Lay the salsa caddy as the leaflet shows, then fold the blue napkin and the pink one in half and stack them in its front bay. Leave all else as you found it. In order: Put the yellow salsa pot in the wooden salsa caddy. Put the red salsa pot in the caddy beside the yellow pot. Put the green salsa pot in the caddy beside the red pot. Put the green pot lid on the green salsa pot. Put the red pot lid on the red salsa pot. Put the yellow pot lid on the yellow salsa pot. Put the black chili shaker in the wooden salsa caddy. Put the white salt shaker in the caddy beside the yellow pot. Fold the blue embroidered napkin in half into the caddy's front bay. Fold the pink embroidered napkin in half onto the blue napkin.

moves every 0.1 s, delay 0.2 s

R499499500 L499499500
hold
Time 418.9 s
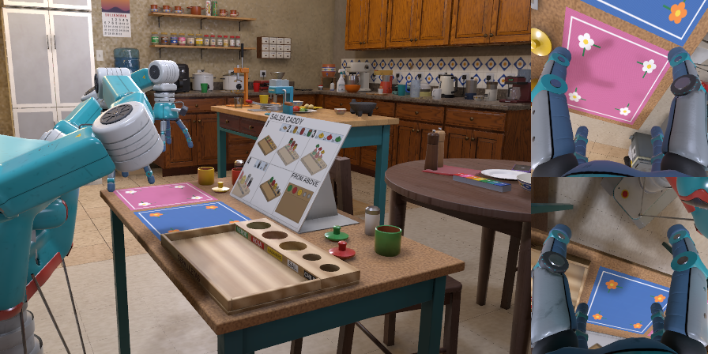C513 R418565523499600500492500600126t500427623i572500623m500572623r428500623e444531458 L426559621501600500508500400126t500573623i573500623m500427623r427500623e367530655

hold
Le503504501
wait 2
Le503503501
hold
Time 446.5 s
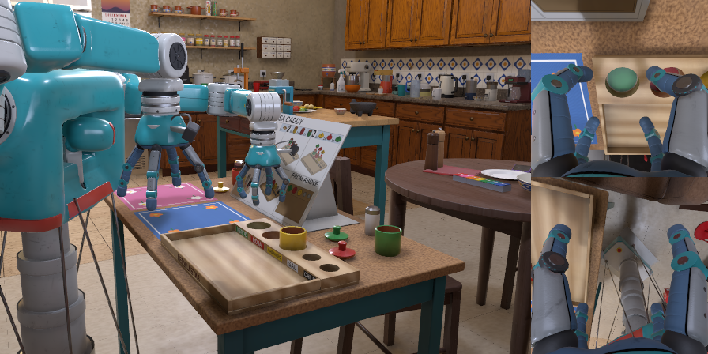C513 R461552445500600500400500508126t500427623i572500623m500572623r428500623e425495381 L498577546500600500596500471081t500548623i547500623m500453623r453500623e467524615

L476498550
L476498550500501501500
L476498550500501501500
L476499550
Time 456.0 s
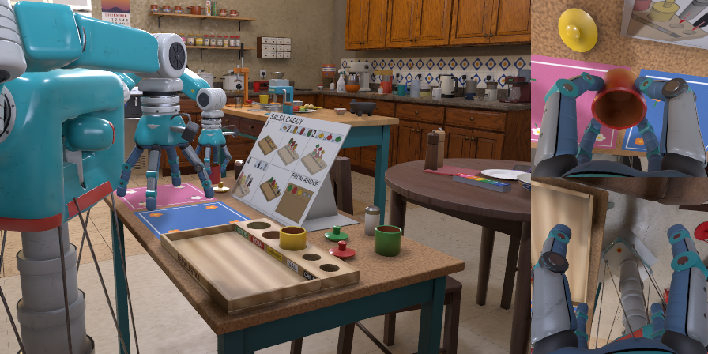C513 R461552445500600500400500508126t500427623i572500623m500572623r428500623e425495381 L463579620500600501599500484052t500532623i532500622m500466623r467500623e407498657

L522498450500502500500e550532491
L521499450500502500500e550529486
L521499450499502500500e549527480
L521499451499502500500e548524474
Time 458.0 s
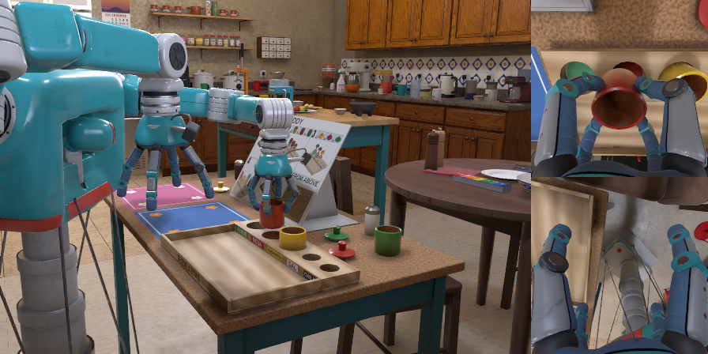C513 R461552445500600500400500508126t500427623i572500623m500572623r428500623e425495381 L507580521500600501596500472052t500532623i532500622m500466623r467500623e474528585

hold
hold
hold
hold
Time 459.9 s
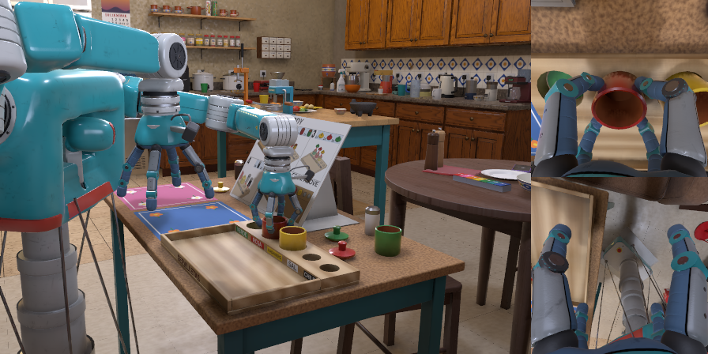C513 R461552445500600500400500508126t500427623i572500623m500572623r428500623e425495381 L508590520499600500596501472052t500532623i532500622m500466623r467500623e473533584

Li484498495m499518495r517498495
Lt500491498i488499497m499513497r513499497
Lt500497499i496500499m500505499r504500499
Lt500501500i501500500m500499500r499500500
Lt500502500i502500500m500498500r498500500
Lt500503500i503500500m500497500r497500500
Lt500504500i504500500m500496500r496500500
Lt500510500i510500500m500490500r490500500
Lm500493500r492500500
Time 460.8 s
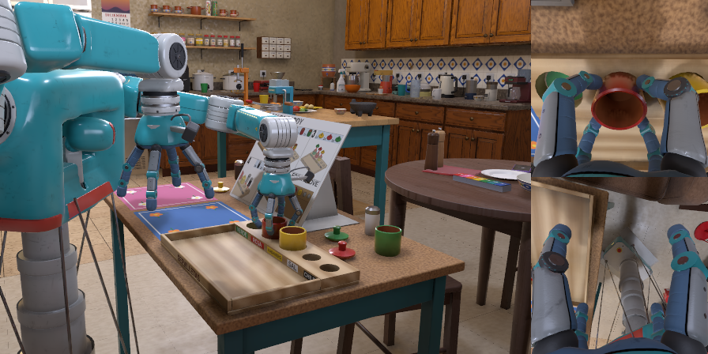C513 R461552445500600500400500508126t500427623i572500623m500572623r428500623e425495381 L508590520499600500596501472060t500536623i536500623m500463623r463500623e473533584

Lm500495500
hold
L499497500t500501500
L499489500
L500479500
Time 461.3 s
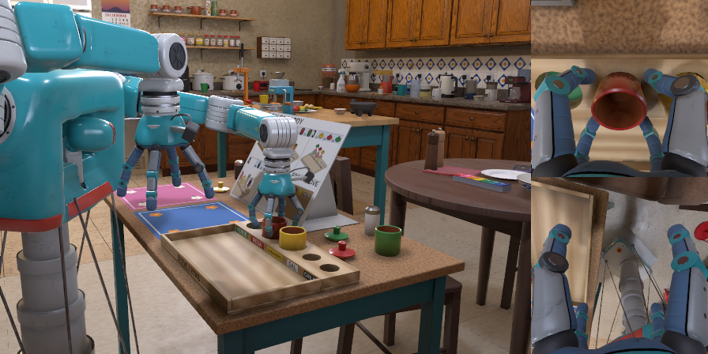C513 R461552445500600500400500508126t500427623i572500623m500572623r428500623e425495381 L508590520499600500596501472075t500544623i544500623m500456623r456500623e473533584

L500468500
L499459501
L497452503500498500500
L494450507500497500500
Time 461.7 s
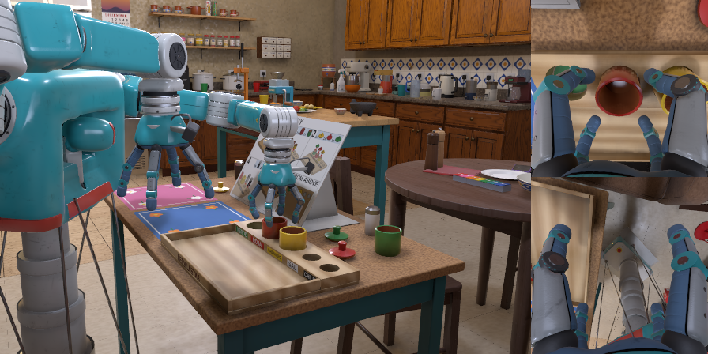C513 R461552445500600500400500508126t500427623i572500623m500572623r428500623e425495381 L508580520499600500596501472075t500544623i544500623m500456623r456500623e474526585

L486457518500496500500
L477468530500495500500
L470481539501495500500
L467490542501495500500
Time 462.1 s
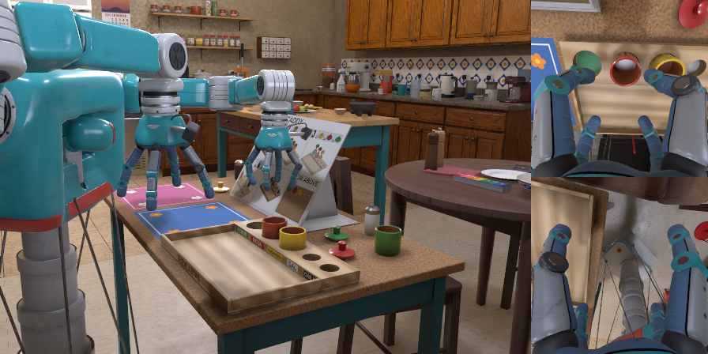C513 R461552445500600500400500508126t500427623i572500623m500572623r428500623e425495381 L504561526499600499597501477075t500544623i544500623m500456623r456500623e474518594

L466496543500495500500
L466498543500495500500
L467499543500496500500
L467499542500496501500
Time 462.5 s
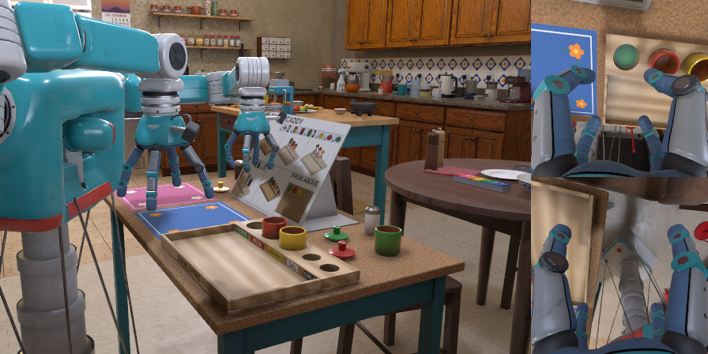C513 R461552445500600500400500508126t500427623i572500623m500572623r428500623e425495381 L490558544500600500599500484075t500544623i544500623m500456623r456500623e468517615

L468499540500496501500
L470501537501496500500
L476503530
L483504522
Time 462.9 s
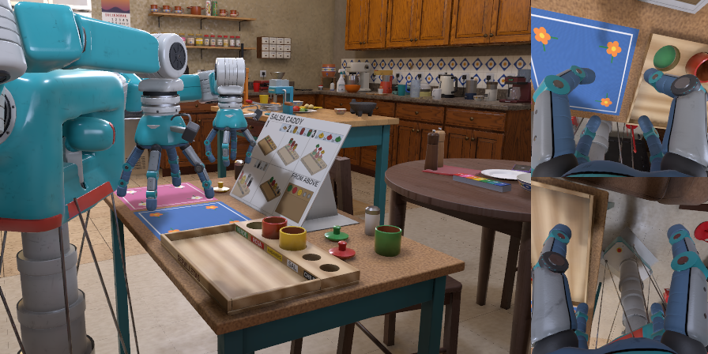C513 R461552445500600500400500508126t500427623i572500623m500572623r428500623e425495381 L476558562500600500600500490075t500544623i544500623m500456623r456500623e456516633

L491503512
hold
L499499500
hold
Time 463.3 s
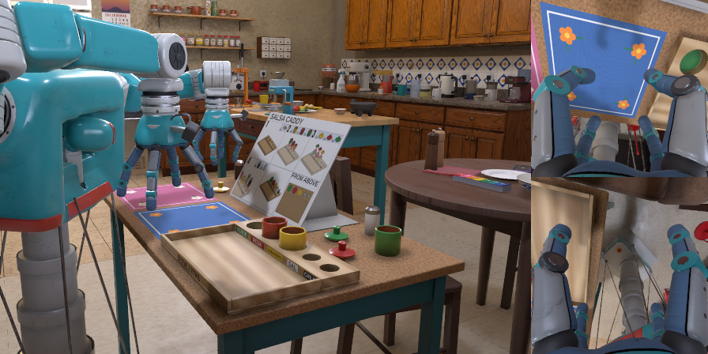C513 R461552445500600500400500508126t500427623i572500623m500572623r428500623e425495381 L470560570500600500600500492075t500544623i544500623m500456623r456500623e451515639

hold
B500500506
B500500515
B500500528
B499501539
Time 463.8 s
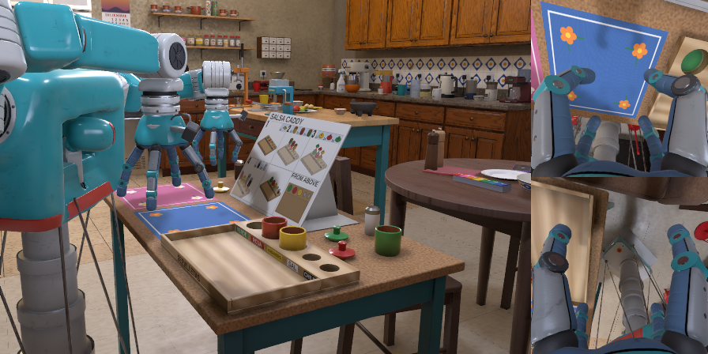C513 R461552445500600500400500507126t500427623i572500623m500572623r428500623e427495382 L470560570500600500600500492075t500544623i544500623m500456623r456500623e449515639

R500499501 B499502548
L500499501 B500504556
R501499501 L500499501 B500505565
B499506570
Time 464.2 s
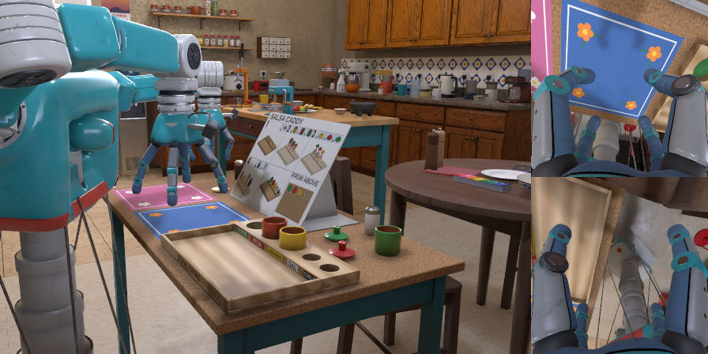C513 R468552454500600500400500495126t500427623i572500623m500572623r428500623e444495388 L462560579500600500600500504075t500544623i544500623m500456623r456500623e431515646

B499509574
B499511577
B499513576
B498516574
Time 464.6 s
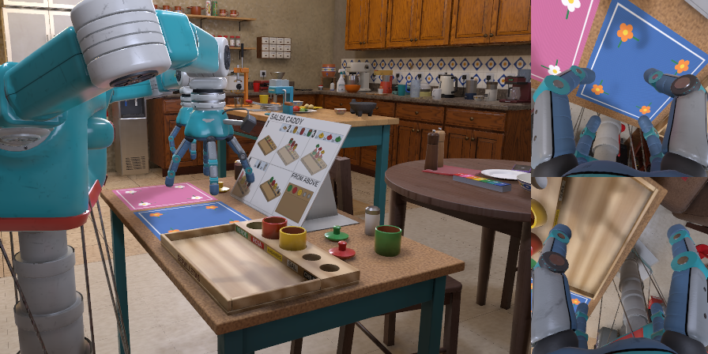C513 R480552473500600500403500474126t500427623i572500623m500572623r428500623e471495404 L446560594500600500597500525075t500544623i544500623m500456623r456500623e401515653

L499499500 B497519568
R500499500 B496521566
B496524566
B496526562
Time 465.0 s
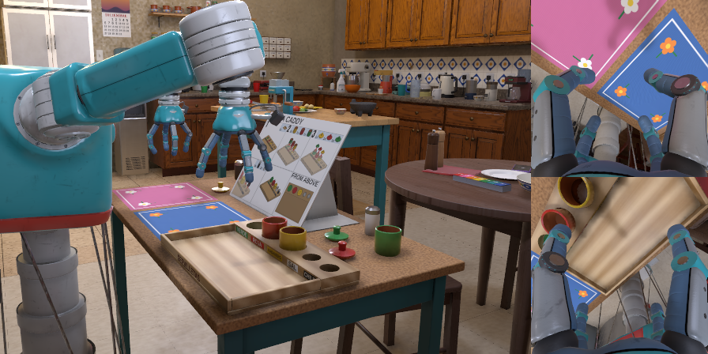C513 R488552495500600500412500453126t500427623i572500623m500572623r428500623e494495425 L428560605500600500589500546075t500544623i544500623m500456623r456500623e372515653

B497528554
B498530546
B499532537
L501499500 B500533526
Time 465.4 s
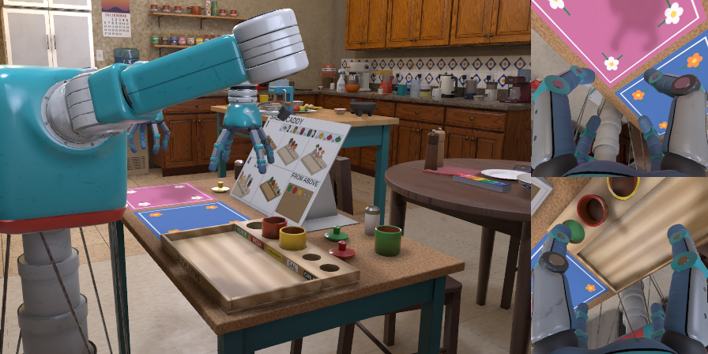C513 R490552512500600500421500439126t500427623i572500623m500572623r428500623e507495442 L413560610500600500580500561075t500544623i544500623m500456623r456500623e350515648

R499499498 B501534517
L499498499
hold
hold
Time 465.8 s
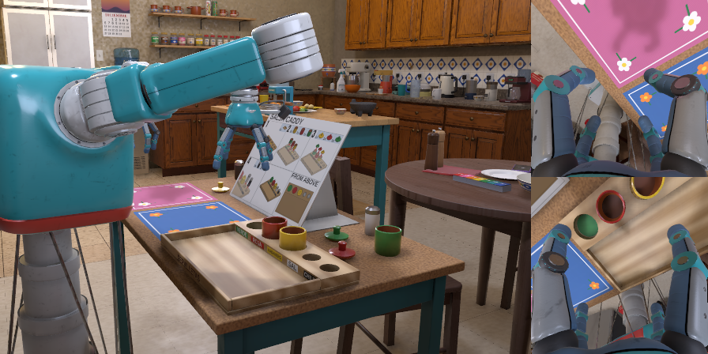C513 R489552516500600500424500435126t500427623i572500623m500572623r428500623e509495446 L408560611500600500577500564075t500544623i544500623m500456623r456500623e345515646

hold
hold
hold
hold
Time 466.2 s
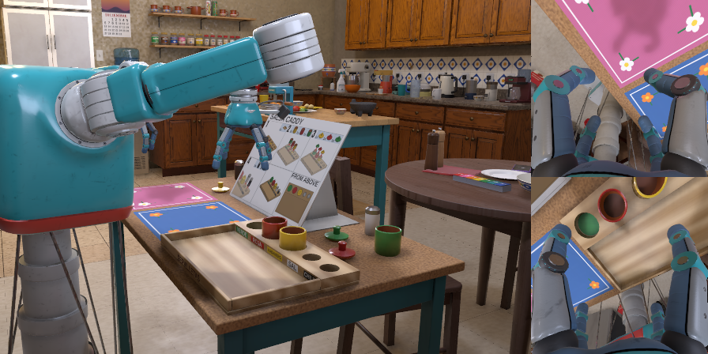C513 R489552517500600500425500434126t500427623i572500623m500572623r428500623e510495447 L407560611500600500576500565075t500544623i544500623m500456623r456500623e344515645

R501499500t500501500i499500500m500499500r501500500 B500500500
R508502499500497500500t500509500i491500500m500491500r509500500
R516504497500494499500t500512500i488500500m500488500r512500500
R531509495500493500500t500511500i489500500m500489500r511500500 L503499499500501500500
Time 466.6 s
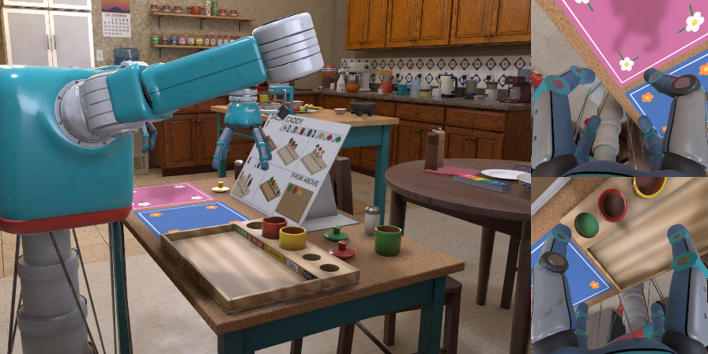C513 R489553519500600500426500432126t500428623i571500623m500571623r429500623e511496449 L404560611499600500574500567075t500544623i544500623m500456623r456500623e340515644

R541512494500492500500t500508499i490500499m500490499r510500499 L505499500
R545513494500491499500t500506500i489500500m500489500r511500500
R549514497500490499500t500505500i489500500m500489500r511500500 L496498499
R553516499500489499500t500505500i495500500m500495500r505500500 L497499500
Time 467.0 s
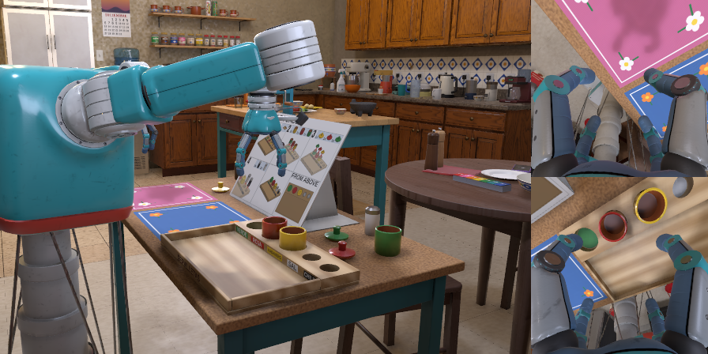C513 R504557515500600500433500426101t500442623i557500623m500557623r443500623e510499442 L407560611500600500576500565075t500544623i544500623m500456623r456500623e344515645

R554517499500488499500t500507500i496500500m500496500r504500500 L499500500500499500500
R553516497500488499500t500499500i496500500m500496500r504500500 L498499499
R553515496500488499500t500508500i481500498m500481498r519500498
R553515496500489499500t500503500i499500500m500499500r501500500
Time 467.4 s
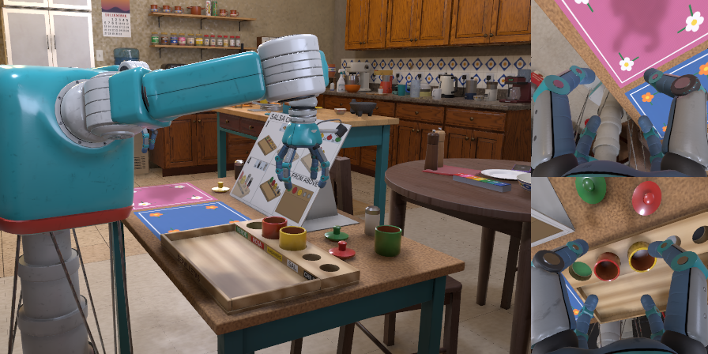C513 R527565515500600500446500416086t500449623i549500623m500549623r451500623e512505444 L407560611500600500576500565075t500544623i544500623m500456623r456500623e344515645

R553516496500489499500t500508499i493500499m500493499r507500499
R553516496500490499500t500500499i508500500m500508500r492500500
R552516495500491499500t500499500
R545514496500492499500
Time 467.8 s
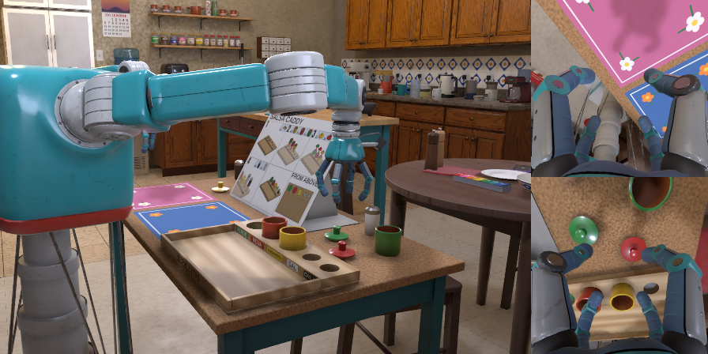C513 R550572514499600500460500408073t500454623i541500623m500541623r459500623e514511452 L407560611500600500576500565075t500544623i544500623m500456623r456500623e344515645

R537513497500493499500
R525510498500495499500r498500500
R515508498
R507504498
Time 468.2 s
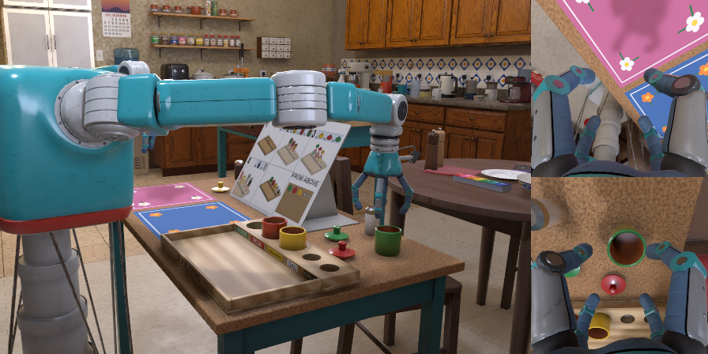C513 R568579513499600500471500404081t500452623i547500623m500547623r453500623e515518464 L407560611500600500576500565075t500544623i544500623m500456623r456500623e344515645

hold
hold
hold
hold
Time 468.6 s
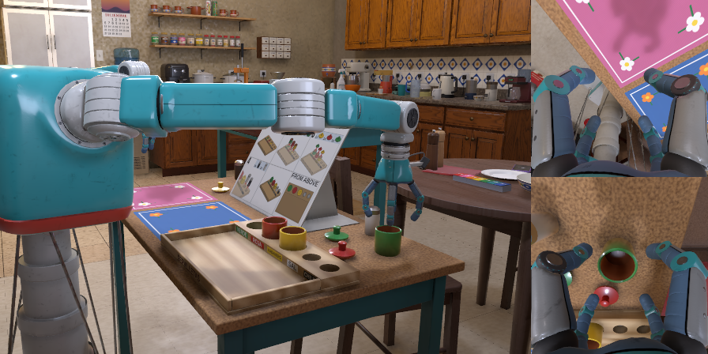C513 R570581512500600500472500404081t500452623i547500623m500547623r452500623e515519465 L407560611500600500576500565075t500544623i544500623m500456623r456500623e344515645

hold
R500497500
hold
hold
hold
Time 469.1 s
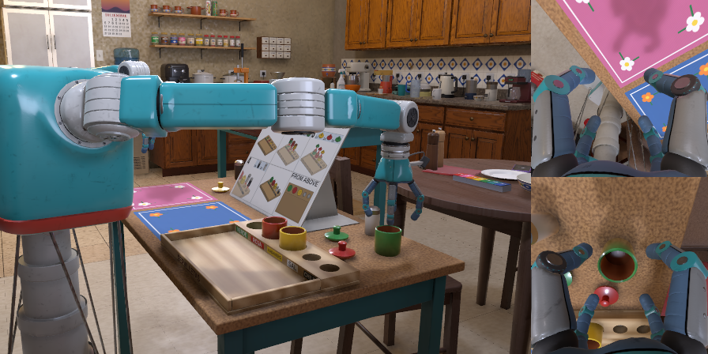C513 R571580513500600500472500404081t500452623i547500623m500547623r452500623e515519466 L407560611500600500576500565075t500544623i544500623m500456623r456500623e344515645

R498503500
R497508500
R497513500
R497515499
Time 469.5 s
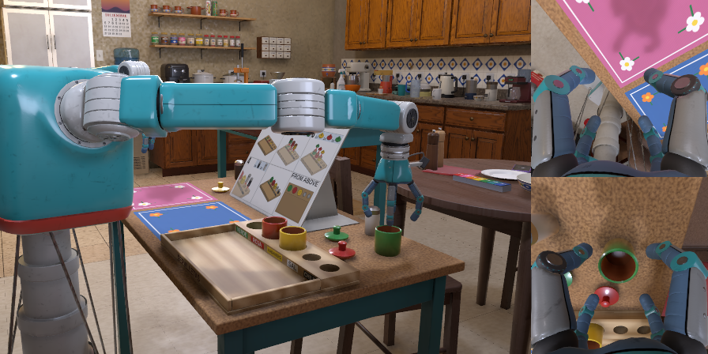C513 R570582513500600500472500404081t500452623i547500623m500547623r452500623e515519465 L407560611500600500576500565075t500544623i544500623m500456623r456500623e344515645

R498515499
R499514500
R499511500
R499508499
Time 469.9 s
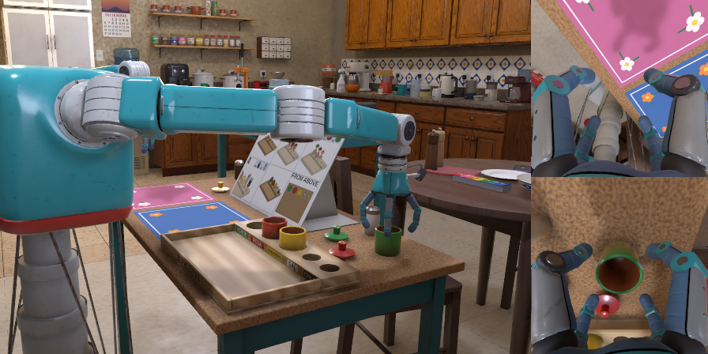C513 R570589513500600500472500404081t500452623i547500623m500547623r452500623e515523466 L407560611500600500576500565075t500544623i544500623m500456623r456500623e344515645

R500503499
hold
hold
hold
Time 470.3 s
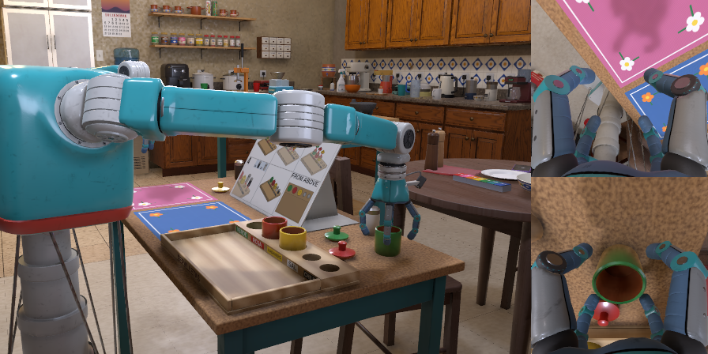C513 R570592513500600500472500404081t500452623i547500623m500547623r452500623e515524466 L407560611500600500576500565075t500544623i544500623m500456623r456500623e344515645

Rt500505500i495500500m500495500r505500500
hold
Rt500505500i495500500m500495500r505500500
Rt500505500i495500500m500495500r505500500
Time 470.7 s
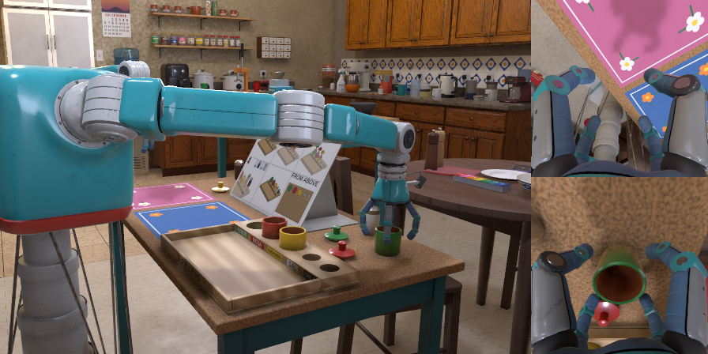C513 R570592513500600500472500404075t500456623i544500623m500544623r455500623e515524466 L407560611500600500576500565075t500544623i544500623m500456623r456500623e344515645

Rt500505500i495500500m500495500r505500500
Rt500505500i495500500m500495500r505500500
Rt500505500i495500500m500495500r505500500
Rt500505500i495500500m500495500r505500500
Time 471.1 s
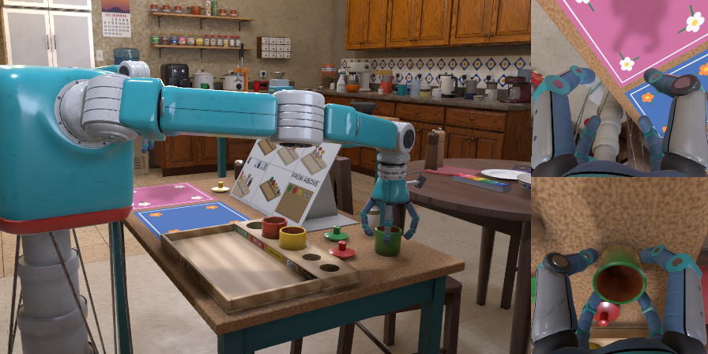C513 R570592513500600500472500404064t500461623i539500623m500539623r461500623e515524466 L407560611500600500576500566075t500544623i544500623m500456623r456500623e344515645

Rt500505500i495500500m500495500r505500500
Rt500505500i495500500m500495500r505500500
Rt500503500i495500500m500501500r505500500
Rt500503499i497500499m500497499r503500499
